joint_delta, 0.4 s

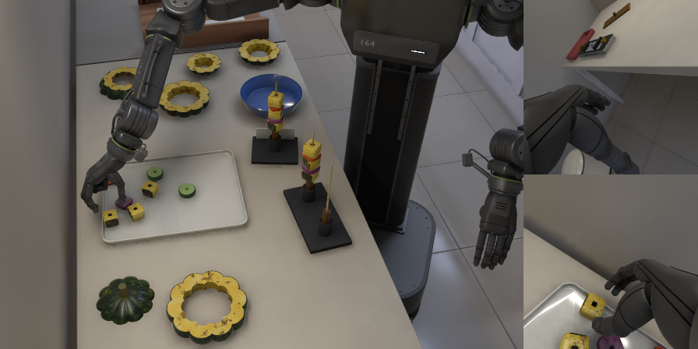R joints 82 63 -107 69 55 -41 93, 608 -519 850, 24 17 -96, 56 -83 0, 41, tips 13 13 104, 20 66 106, 5 66 105, -9 34 55, -18 33 49. L joints 51 65 -64 119 42 -66 57, 502 259 886, 0 0 -100, -100 0 0, 81, tips 13 10 103, 18 -89 104, 3 -90 105, -11 -90 102, -24 -88 86. Torso joints 705. Base. Camera 1397 91 1850, -68 -22 -70, -31 95 0

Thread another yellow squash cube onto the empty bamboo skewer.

R468464502455494529509500t500500500i500500500r500500500l500500500 L500501500501500500500500 B500500500
